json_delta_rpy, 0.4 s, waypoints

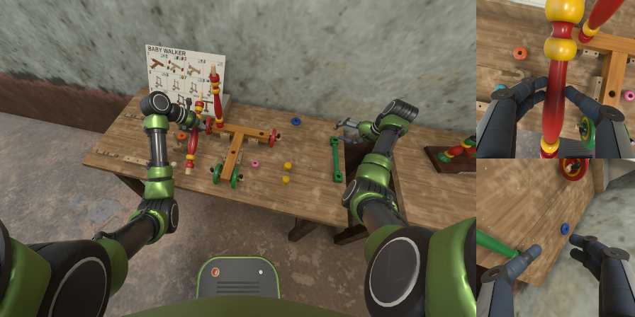R 673 -462 168, 53 53 -66, 48 46 75, 40, tips 0 -29 145, 12 27 147, -12 28 147. L 656 184 208, 40 -3 -92, -14 -99 -3, 22, tips 0 20 144, 12 -18 146, -12 -20 146. Base. Head 0 57. Camera 105 -1 841, 54 0 -84, 0 -100 0

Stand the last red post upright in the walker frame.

{"right": {"position": {"x": -3.3, "y": -2.7, "z": -8.3}, "rotation": {"roll": -3.0, "pitch": 1.6, "yaw": 2.0}, "grip": 0.27, "thumb": {"thumb_x": 0.0, "thumb_y": 3.0, "thumb_z": -1.0}, "index": {"index_x": 0.0, "index_y": -3.0, "index_z": -1.0}, "middle": {"middle_x": 0.0, "middle_y": -3.0, "middle_z": -1.0}}, "left": {"position": {"x": -4.5, "y": -9.6, "z": 9.6}, "rotation": {"roll": -0.5, "pitch": -2.5, "yaw": 0.0}, "grip": 0.06, "thumb": {"thumb_x": 0.0, "thumb_y": -27.9, "thumb_z": -12.7}, "index": {"index_x": 0.0, "index_y": 24.7, "index_z": -11.8}, "middle": {"middle_x": 0.0, "middle_y": 25.8, "middle_z": -11.4}}, "base": {"forward": 0.1, "left": 0.2, "turn_left": 0.0}}
